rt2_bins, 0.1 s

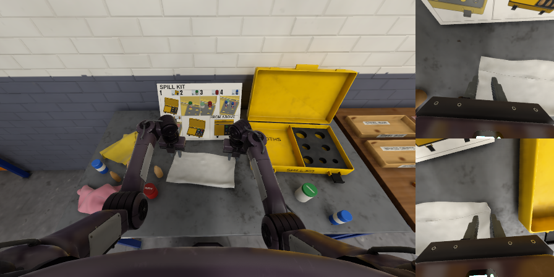R 540 -124 46, 0 0 -100, -11 -99 0, 27. L 561 156 47, 0 0 -100, -11 -99 0, 29. Base. Head 0 52. Camera 133 0 716, 62 0 -79, 0 -100 0

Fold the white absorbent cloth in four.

0 128 128 128 128 128 128 192 129 128 124 128 128 128 188 128 128 128 128 128
